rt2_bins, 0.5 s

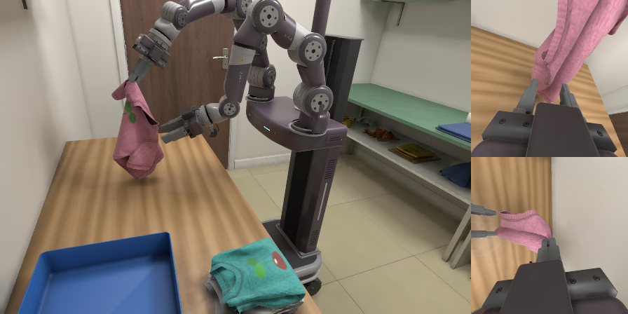R 603 39 1134, 60 14 -79, 77 14 62, 3. L 525 77 967, 86 -28 -44, -17 -95 26, 46. Base. Camera 649 942 1326, -35 -82 -45, -93 37 5

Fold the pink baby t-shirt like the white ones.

0 128 128 128 128 128 128 247 152 127 121 128 128 128 130 128 128 128
